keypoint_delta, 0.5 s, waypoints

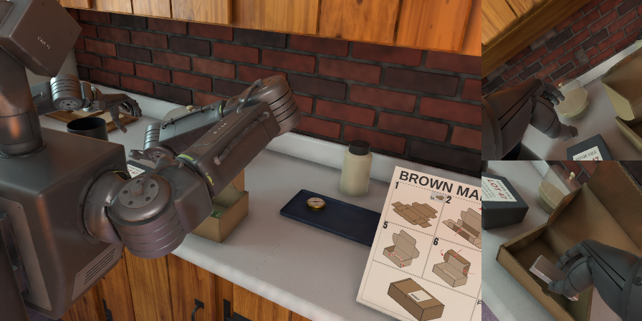R -157 574 950, 1 100 -1, 36 0 93, 22, tips 13 16 105, 18 50 105, 3 51 105, -10 53 102, -23 46 92. L -307 444 1100, 36 91 22, -44 37 -82, 54, tips 12 -6 105, 18 -72 106, 3 -73 106, -10 -73 102, -23 -75 91. Base. Camera 1589, 0 46 89, 100 0 0

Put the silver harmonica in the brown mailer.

R497545580502500516493499489t502532490i498484494m501488494r500497499l500500500 L501500500t500500500i500500500m500500500r500500500l500500500 B500500500
